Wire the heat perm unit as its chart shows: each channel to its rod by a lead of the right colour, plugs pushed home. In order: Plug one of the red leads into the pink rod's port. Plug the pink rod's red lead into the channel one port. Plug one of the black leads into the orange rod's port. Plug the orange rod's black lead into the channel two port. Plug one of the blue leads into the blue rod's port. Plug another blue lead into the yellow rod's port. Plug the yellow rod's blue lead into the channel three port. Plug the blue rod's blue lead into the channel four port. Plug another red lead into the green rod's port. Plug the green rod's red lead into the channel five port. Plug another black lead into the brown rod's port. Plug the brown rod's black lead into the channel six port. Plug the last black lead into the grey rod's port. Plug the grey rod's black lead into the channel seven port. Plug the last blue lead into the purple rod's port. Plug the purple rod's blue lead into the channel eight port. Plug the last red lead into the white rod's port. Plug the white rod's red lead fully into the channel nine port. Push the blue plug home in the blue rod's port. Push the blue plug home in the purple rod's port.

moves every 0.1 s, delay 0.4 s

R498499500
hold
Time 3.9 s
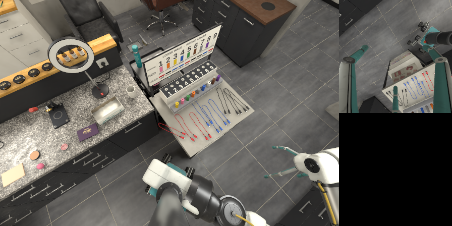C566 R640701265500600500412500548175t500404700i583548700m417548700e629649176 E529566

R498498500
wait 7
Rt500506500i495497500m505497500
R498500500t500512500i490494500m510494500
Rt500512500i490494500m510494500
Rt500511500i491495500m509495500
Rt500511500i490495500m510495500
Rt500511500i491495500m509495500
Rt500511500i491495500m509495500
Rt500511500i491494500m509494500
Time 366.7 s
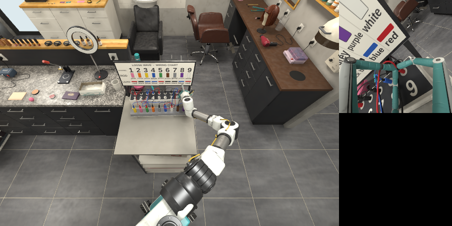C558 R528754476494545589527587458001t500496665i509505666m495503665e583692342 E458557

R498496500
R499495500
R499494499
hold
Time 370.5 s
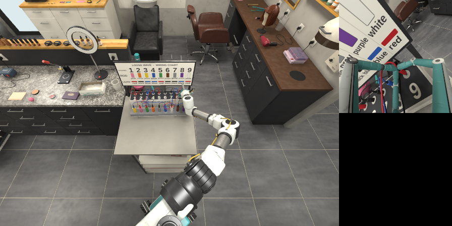C558 R528751477494545589527587458000t500500665i508507667m495504665e583690342 E458557

R499510500
R499513499
R500516499
R500517499
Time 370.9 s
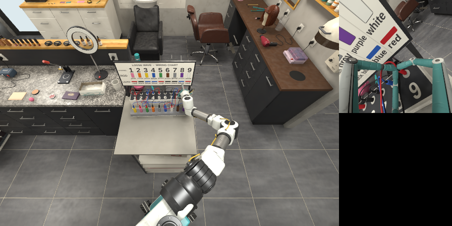C557 R527752478494545589527587458000t500499665i508506667m495503665e583692343 E458557

R500516500
hold
R500513500
R500510500
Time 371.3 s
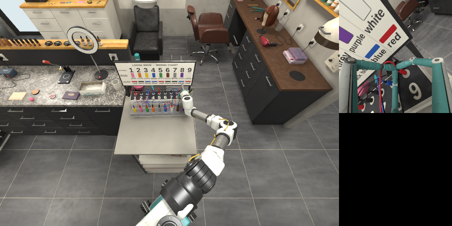C557 R527754479494545589527587458000t500497665i508505667m495502665e581694344 E458557

R500507499
R500505499
R500502498
hold
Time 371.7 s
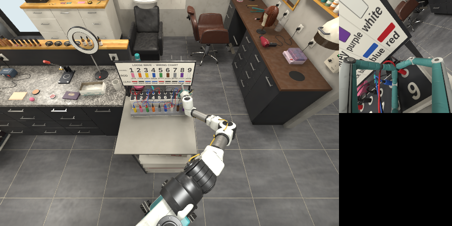C557 R528754480494545589527587458000t500496665i508504666m495501665e581695345 E458557

hold
hold
R499501498
R499499497
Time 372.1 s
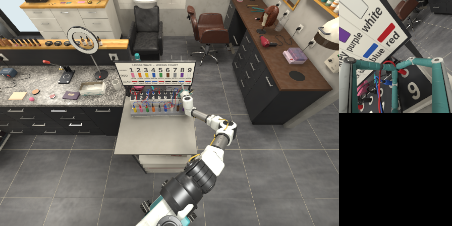C557 R528754480494545589527586458000t500497665i508504666m495501665e582694344 E458557

R500497497
R500496497
R500494498
R500493498
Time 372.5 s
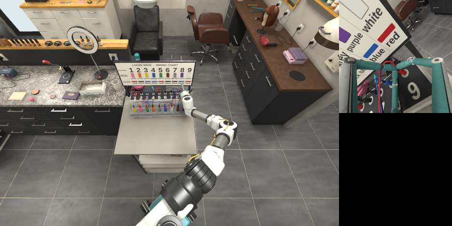C557 R528754479494545589527587458000t500497665i508504666m495501665e582693343 E458557

R500493498
hold
hold
R499497498
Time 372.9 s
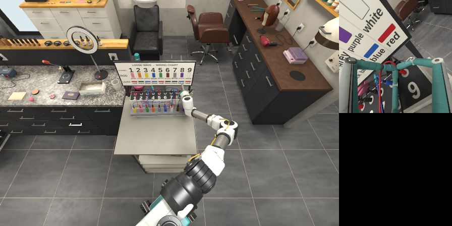C558 R527754478494545589527587458000t500498665i508505667m495502665e582692342 E458557

R499500498t500504496i490492493m508495495
R499501497t500490500i502499498m495502499
R500500497t500481502i511504501m487508502
R500498496t500479503i512506501m486510503
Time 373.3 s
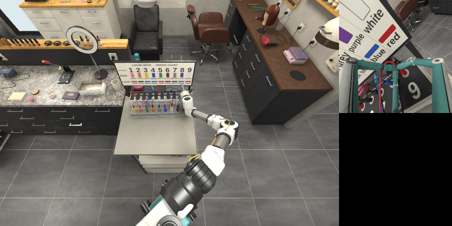C558 R527753477494545589527587458000t500499665i507506667m495503666e582692342 E458557

R501496496t500485502i510506501
R500496495t500491501i503502501m497502501
R500495495m499500500
R500496493i499500500
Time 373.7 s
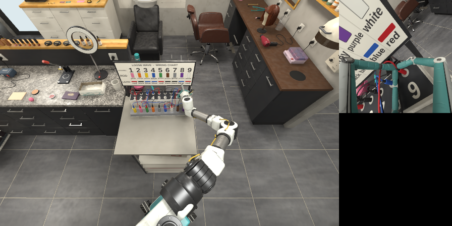C558 R527754477494545589527587458011t500489666i512506666m490506665e582693342 E458557

R502496491t500500501i497499500m503498500
R503496489t500504501i496498500
R504496488t500505500m503498500e507497496
R505495488t500505500
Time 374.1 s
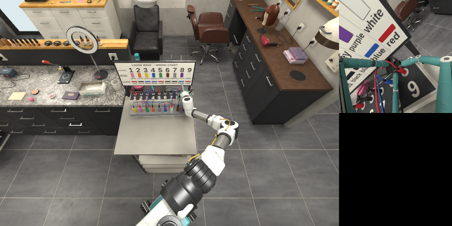C558 R527753476494545589527587458035t500475667i520511668m481512668e583692342 E458557

R506493488t500503498i496498498m504498498
R507490488t500502500i499500500m500500499
R506490488m499500500
R504492491i502501501
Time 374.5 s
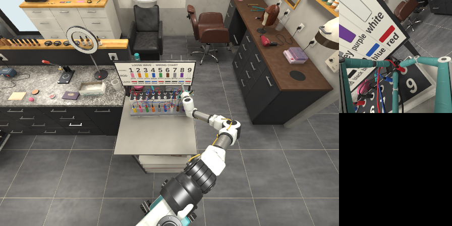C558 R528752474494545589527587458027t500478668i517510668m484510668e585690341 E458557

Ri501500500
R501497497
hold
hold
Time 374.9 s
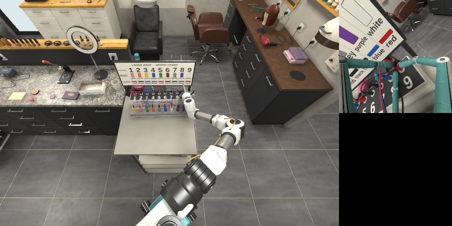C558 R530750470494545589527587458023t500482668i515509667m485509667e589685340 E458557

R501489494t500502500i498499500m502500501
R501480491t500503498i497498498m503499499
R500469487t500501500i499499500m501499500
R496464484500501500500
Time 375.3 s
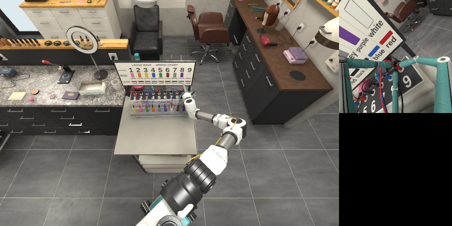C558 R531749469494545589527587458024t500482668i516509668m484509667e590683340 E458557

R489459482500502500500
R479457482499503500500
R466461483500504500500
R454469486500505500500
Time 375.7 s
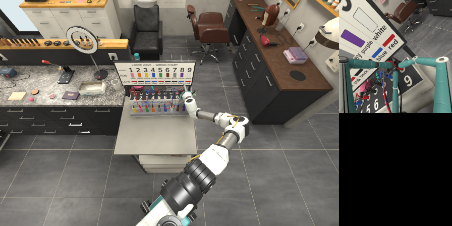C558 R531744467494545589527587458019t500484667i514508667m486508667e592676340 E458557

R444482489500506500500
R438489494500507500500
R435495496500507500500
R434497496500507499500
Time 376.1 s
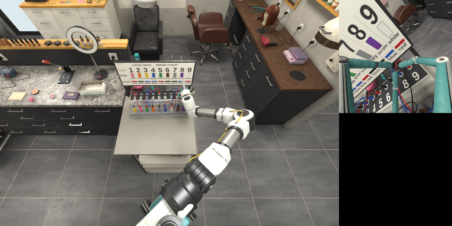C558 R525731462497545589525587457020t500483668i514508667m486508667e593666342 E458557

R435499496501506499500
R436501498501506500500
R437506502501506500500
R439511506501506500500
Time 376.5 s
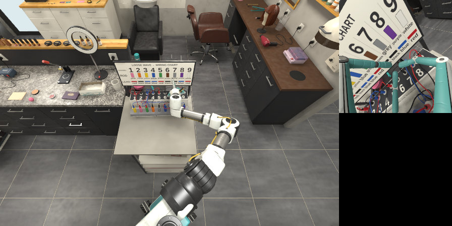C558 R506726460503546589522586455020t500483668i514508667m486508667e579691345 E458557

R442518510500505500500
R448524513
R458528514500502500500
R468531512501501500500
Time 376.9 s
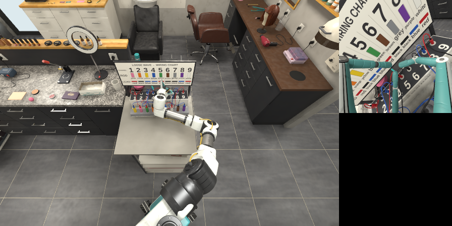C558 R485727460510546588519586453020t500483668i514508667m486508667e555706350 E458557

R480530509
R488528505
R495518502
hold
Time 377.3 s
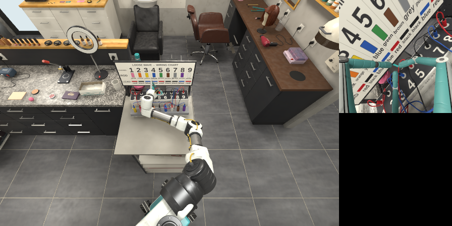C558 R468735464515546588517586452020t500483668i514508667m486508667e533711352 E458557

hold
hold
hold
R499504501
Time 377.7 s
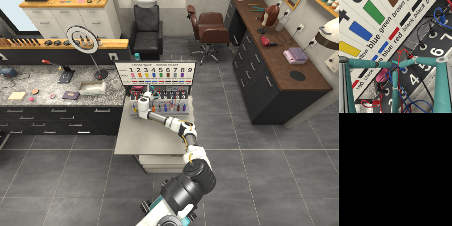C558 R462745467515545588517587453020t500483668i514508667m486508667e525713351 E458557

R498509505
R497514507
R497514508
R498512508
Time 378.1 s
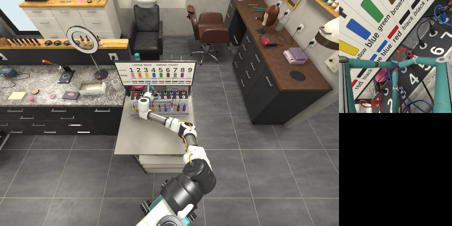C558 R462746467515545588516587453020t500483668i514508667m486508667e525713351 E458557

R500509509m500501500
R500506509
R501504507
R501502504
